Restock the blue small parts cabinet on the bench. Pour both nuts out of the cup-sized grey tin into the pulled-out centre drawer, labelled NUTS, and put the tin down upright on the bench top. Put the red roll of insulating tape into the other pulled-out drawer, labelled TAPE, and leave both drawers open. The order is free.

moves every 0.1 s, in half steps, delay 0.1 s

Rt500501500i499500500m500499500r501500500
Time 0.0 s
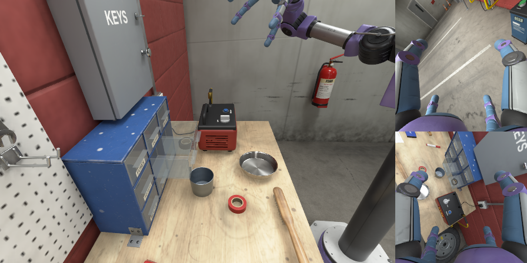C532 R544508438436573477463496593195t500390679i609500679m500609679r391500679 L746491202495550413400499505196t500610679i610500679m500390679r390500679

R498504494500498500500t500512500i488500500m500488500r512500500
R496510486498496498500
R491522470496490496500t500510500i489500500m500489500r511500500
R487536452494482494500t500506499i490500499m500490499r510500499
R482550432490476492500t500505500i489500500m500489500r511500500
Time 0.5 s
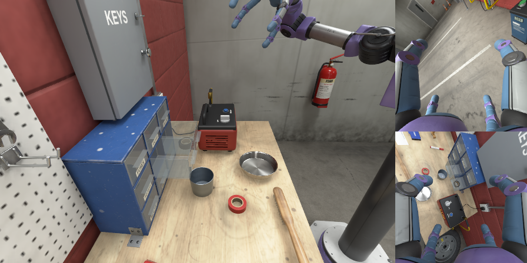C532 R543512434439574473458499591173t500403679i596500679m500596679r404500679 L746491203495550413400499505196t500610679i610500679m500390679r390500679

R480562416486472488500t500505500i489500500m500489500r511500500
R480568404482470488500t500507500i488500500m500488500r512500500
R480572400478468489500t500508500i489500500m500489500r511500500
R482564410478472488500t500509500i489500500m500489500r511500500
R486550430480480490500t500509500i488500500m500488500r512500500
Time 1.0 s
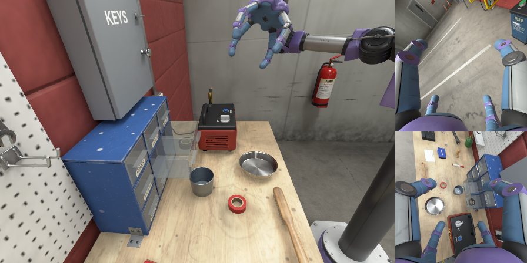C532 R539529410457574448437517576145t500414679i579500679m500579679r421500679 L745491202495550413400499505196t500610679i610500679m500390679r390500679

R489538442480486494500t500509500i488500500m500488500r512500500
R491536448480488494500t500509500i488500500m500488500r512500500
R491540446478488493500t500509500i488500500m500488500r512500500
R491546440472488491500t500509500i488500500m500488500r512500500
R489550436470488489500t500511500i488500500m500488500r512500500
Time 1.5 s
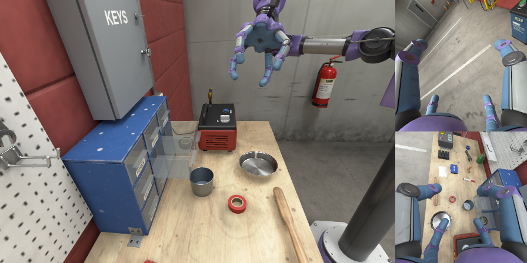C532 R537540394470565430430534562114t500428679i561500679m500561679r439500679 L746491202495550413400499505196t500610679i610500679m500390679r390500679

R493552436466490487500t500512500i488500500m500488500r512500500
R495556434460494483500t500512500i487500500m500487500r513500500
R497558438458498479500t500512500i487500500m500487500r513500500
R499560442453502473500t500512500i487500500m500487500r513500500
R501564446447508465500t500512500i488500500m500488500r512500500
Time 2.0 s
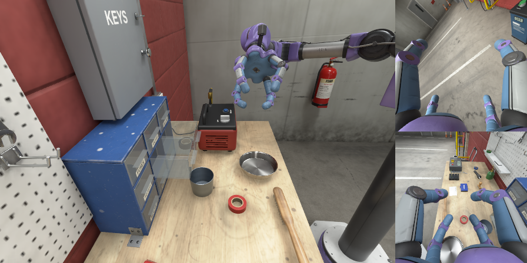C532 R537553377484542411434563541077t500446679i543500679m500543679r457500679 L746490202495550413400499505196t500610679i610500679m500390679r390500679

R503564460447514459500t500512500i494500500m500494500r506500500
R505558472449520455500t500513500i496500500m500496500r504500500
R504552484453524451500t500504500i496500499m500496499r504500499
R504548492457526449500t500508497i485500494m500485494r515500494
R504544500461526447500t500502499i497500499m500497499r503500499
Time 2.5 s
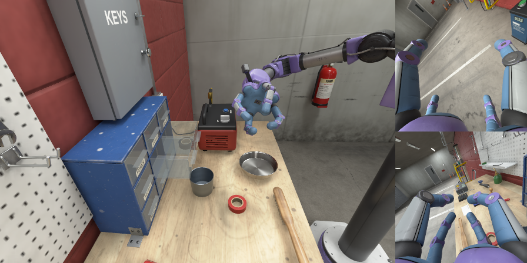C532 R537569368475503403476597509048t500462679i530500678m500530678r470500678 L745490202495550413400499505196t500610679i610500679m500390679r390500679

R500542504465528445500t500510496i489500495m500489495r511500495
R498540508471528449500t500499502i507500503m500507503r492500503
R498534508475526453500t500500501i501500500m500501500r499500500
R498532508477524455500t500497502i509500503m500509503r491500503
R496534508479526452500t500501501
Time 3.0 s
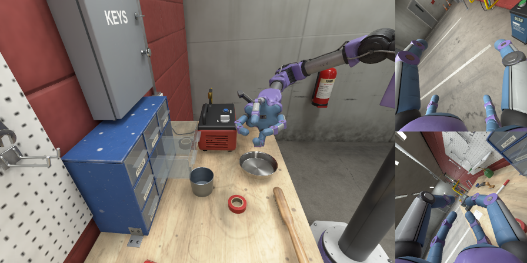C532 R536577370454495411518597486043t500466678i528500677m500528677r471500677 L746491202495550413400499505196t500610679i610500679m500390679r390500679

R494538510481528448500
R494544508485530444500i502500501m500502501
R494548508485530440500
R492552502489530440500
R492552496495530440500
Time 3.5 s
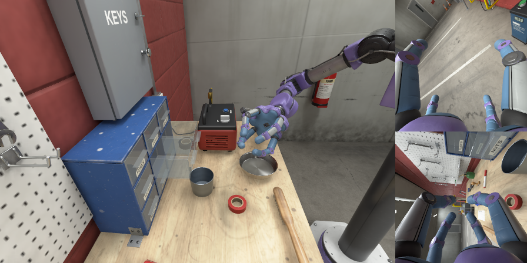C532 R534589373433511426555574462047t500467679i534500679m500534679r467500678 L746491202495550413400499505196t500610679i610500679m500390679r390500679

R492550486501526442500
R492548478507520446500
R485546468513516452500
R481544462517512454500
R477542455523508455500
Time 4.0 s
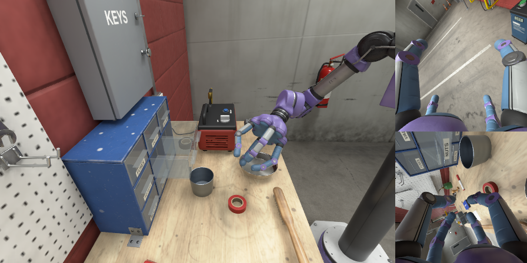C532 R531603368434546441575545451047t500467679i534500679m500534679r467500678 L746491203495550413400499505196t500610679i610500679m500390679r390500679

R473544451531504457500
R471546447537498459500
R473546449543496461500
R479542454545494465500
R487536460547490467500
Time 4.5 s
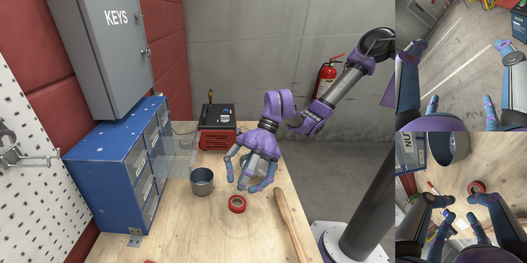C532 R525616355458582461588528462047t500467679i534500679m500534679r467500678 L746491203495550413400499505196t500610679i610500679m500390679r390500679

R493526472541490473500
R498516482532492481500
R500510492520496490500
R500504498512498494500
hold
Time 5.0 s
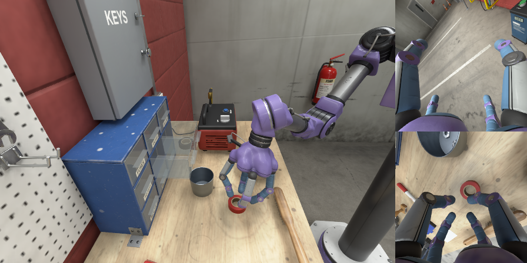C532 R525622350476596483595519476047t500467679i534500679m500534679r467500678 L746491202495550413400499505196t500610679i610500679m500390679r390500679

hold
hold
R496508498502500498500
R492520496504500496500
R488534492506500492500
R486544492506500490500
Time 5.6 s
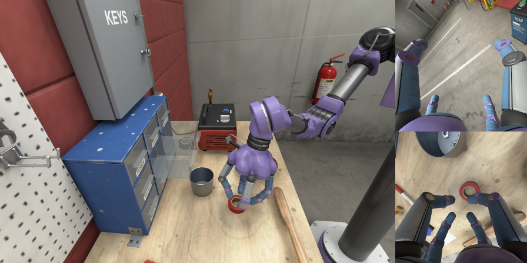C532 R524624350479597486596518476047t500467679i534500679m500534679r467500678 L746491202495550413400499505196t500610679i610500679m500390679r390500679

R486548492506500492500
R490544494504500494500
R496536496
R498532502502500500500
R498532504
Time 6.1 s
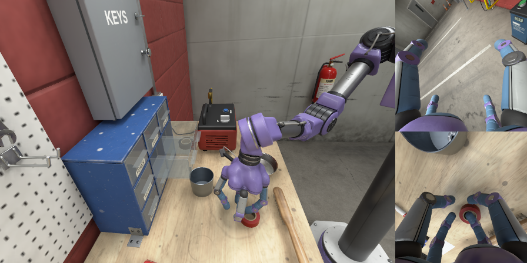C532 R522634348486598490597512477042t500467679i534500679m500529676r467500678 L746491203495550413400499505196t500610679i610500679m500390679r390500679

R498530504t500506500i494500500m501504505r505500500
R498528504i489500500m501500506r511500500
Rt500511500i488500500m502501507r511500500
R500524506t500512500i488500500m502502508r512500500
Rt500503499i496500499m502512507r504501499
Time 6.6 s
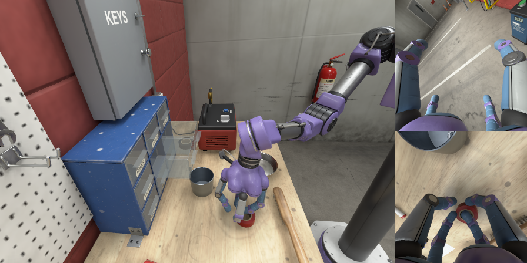C532 R521635347486598490597512477021t500474679i525500679m498514671r473499679 L746491203495550413400499505196t500610679i610500679m500390679r390500679

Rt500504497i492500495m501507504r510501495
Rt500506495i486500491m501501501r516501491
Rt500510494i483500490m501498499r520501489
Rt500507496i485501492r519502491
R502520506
